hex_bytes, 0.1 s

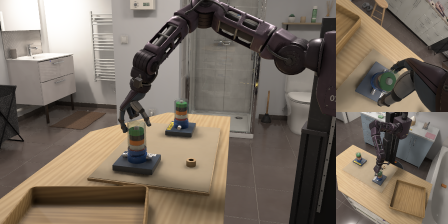R -98 312 876, 32 94 -13, -88 34 33, 73, tips 13 -3 104, 20 82 105, 5 82 105, -8 34 55, -18 33 50. Base. Camera 1282, 0 29 96, 100 0 0

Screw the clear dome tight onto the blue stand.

8008008008008008003BF80180D8017FF7F28018007F4800800800800800800800800800800
